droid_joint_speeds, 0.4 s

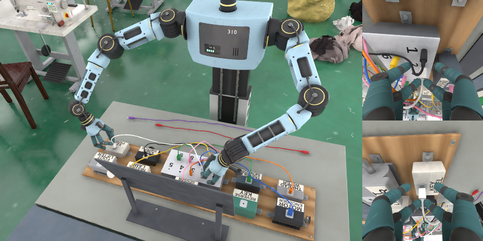R joints 65 65 -107 53 -42 65 -31, 422 -459 90, -1 48 -88, -100 2 2, 43, tips 18 -29 131, 19 30 132, -19 9 130, -19 -9 130. L joints 63 31 -94 81 -86 48 43, 471 32 107, -3 -50 -87, 100 3 -5, 44, tips 19 30 131, 19 -30 131, -19 -9 130, -19 8 129. Torso joints 863. Base. Camera 1119 225 1085, -65 -29 -70, -33 94 -7

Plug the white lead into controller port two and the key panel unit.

[0.00, 0.01, 0.00, 0.01, 0.00, 0.00, 0.00, 0.62, 0.000, 0.000, 0.000, 0.000, 0.000, 0.000, 0.000, 0.000, 0.000, 0.000, 0.000, 0.000, 0.04, 0.04, 0.00, 0.09, -0.01, 0.02, 0.06, 0.61, 0.000, 0.000, 0.000, 0.000, 0.000, 0.000, 0.000, 0.000, 0.000, 0.000, 0.000, 0.000, 0.000, 0.000, 0.000, 0.000]
